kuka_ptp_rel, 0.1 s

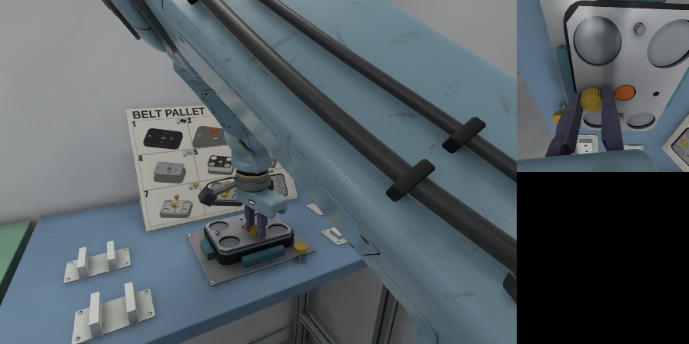R joints -26 52 -49 100 33 62 15, 584 -48 60, -1 1 -100, 97 24 0, 23. Torso joints 539. Base. Camera 135 170 361, 83 -43 -34, -46 -89 1

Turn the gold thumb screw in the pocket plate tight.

PTP_REL {A1 -1.12, A2 1.93, A3 -3.09, A4 -0.08, A5 2.02, A6 2.73, A7 9.04}
GRIP(0.0)
SET_torso({t1 1.0})
